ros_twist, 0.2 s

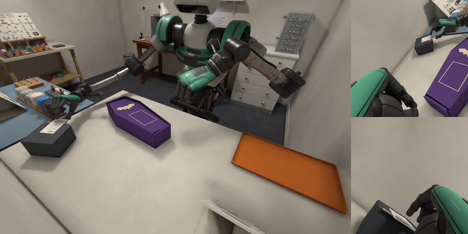R 766 -233 860, 72 44 -53, 46 27 85, 18, tips 15 24 124, 15 70 125, 6 44 74, -10 40 66, -21 39 60. L 516 206 997, 4 -24 -97, -82 55 -17, 0, tips 15 -37 124, 17 -48 125, 6 -44 73, -10 -41 64, -21 -39 58. Base. Camera 917 463 1272, -66 -47 -59, -59 80 3

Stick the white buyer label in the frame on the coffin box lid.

right_twist: {linear: {x: 0.000, y: 0.000, z: 0.000}, angular: {x: 0.00, y: 0.00, z: 0.00}}
right_gripper: {position: 0.011}
right_thumb: {thumb_x: 0.000, thumb_y: 0.020, thumb_z: 0.000}
right_index: {index_x: 0.000, index_y: -0.020, index_z: -0.001}
right_middle: {middle_x: 0.000, middle_y: 0.000, middle_z: 0.000}
right_ring: {ring_x: 0.000, ring_y: 0.000, ring_z: 0.000}
right_little: {little_x: 0.000, little_y: 0.000, little_z: 0.000}
left_twist: {linear: {x: 0.000, y: 0.000, z: 0.000}, angular: {x: 0.00, y: 0.00, z: 0.00}}
left_gripper: {position: 0.000}
left_thumb: {thumb_x: 0.002, thumb_y: 0.004, thumb_z: 0.005}
left_index: {index_x: 0.003, index_y: -0.005, index_z: 0.004}
left_middle: {middle_x: 0.000, middle_y: 0.000, middle_z: -0.005}
left_ring: {ring_x: 0.000, ring_y: 0.000, ring_z: -0.005}
left_little: {little_x: -0.001, little_y: 0.000, little_z: -0.005}
cmd_vel: {linear: {x: 0.000, y: 0.000}, angular: {z: 0.00}}
